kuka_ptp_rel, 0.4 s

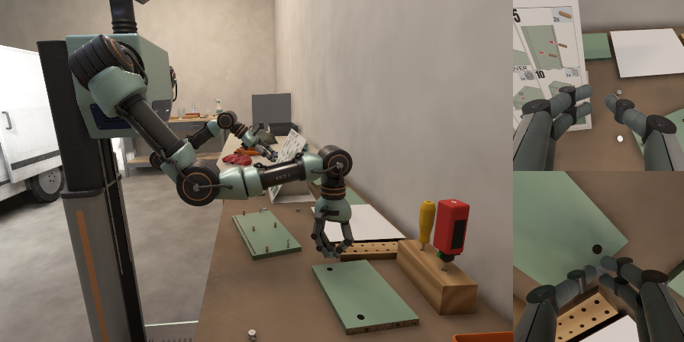R joints 30 2 72 2 -101 -142, 573 -255 61, 0 0 -100, -78 62 0, 3, tips 0 -11 145, 12 10 146, -12 7 146. L joints -13 14 137 14 -74 92, 482 238 204, 73 -12 -67, -17 -99 -1, 13, tips 0 16 145, 12 -15 146, -12 -14 146. Torso joints 738. Base. Camera 355 -927 458, 5 97 -25, 100 -6 -4

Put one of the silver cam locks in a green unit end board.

R: PTP_REL {A1 0.01, A2 0.14, A3 -0.52, A4 0.08, A5 0.26, A6 -0.05}
R: GRIP(0.0)
R: SET_index({index_x 0.0, index_y -1.1, index_z -0.6})
L: GRIP(13.8)
